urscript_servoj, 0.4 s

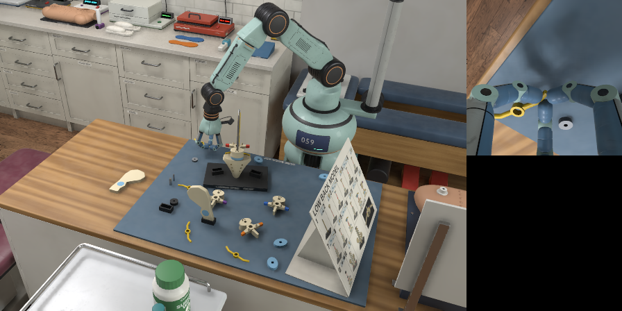R joints 47 42 102 0 32 -60, 343 -387 31, -1 -6 -100, 98 22 -2, 6, tips 0 -11 132, 10 7 131, -8 6 132. Torso joints 321. Base. Camera 1759 187 1054, -78 -26 -57, -33 94 3
servoj([0.8122, 0.7293, 1.7781, 0.0083, 0.5529, -1.0399])
rq_move(244)
set_thumb([0.000, -0.011, 0.132])
set_index([0.010, 0.007, 0.131])
set_middle([-0.008, 0.006, 0.132])
set_torso([0.321])
set_base([0.000, 0.000, 0.0000])

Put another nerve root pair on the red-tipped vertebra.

servoj([0.7668, 0.6251, 1.7035, 0.0206, 0.7449, -0.4764])
rq_move(255)
set_thumb([0.000, -0.009, 0.131])
set_index([0.008, 0.003, 0.129])
set_middle([-0.007, 0.003, 0.130])
set_base([0.000, 0.000, 0.0001])
